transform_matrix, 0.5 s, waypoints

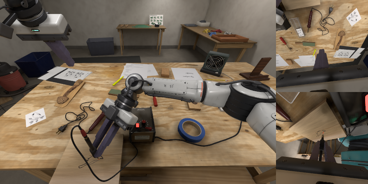R 323 139 85, -57 51 -64, -67 -74 0, 18. L 564 264 289, 43 1 -90, -2 100 0, 0. Base. Head 0 39. Camera 156 0 471, 78 0 -63, 0 -100 0
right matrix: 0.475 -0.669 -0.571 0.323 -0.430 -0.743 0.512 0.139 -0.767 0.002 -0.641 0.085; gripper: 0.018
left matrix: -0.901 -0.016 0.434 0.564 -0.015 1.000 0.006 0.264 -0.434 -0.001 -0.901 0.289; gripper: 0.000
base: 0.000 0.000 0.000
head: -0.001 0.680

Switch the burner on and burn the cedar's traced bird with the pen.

right matrix: 0.475 -0.668 -0.572 0.317 -0.430 -0.744 0.512 0.146 -0.768 0.003 -0.641 0.084; gripper: 0.000
left matrix: -0.901 -0.016 0.434 0.564 -0.015 1.000 0.005 0.264 -0.434 -0.002 -0.901 0.289
head: 0.000 0.679
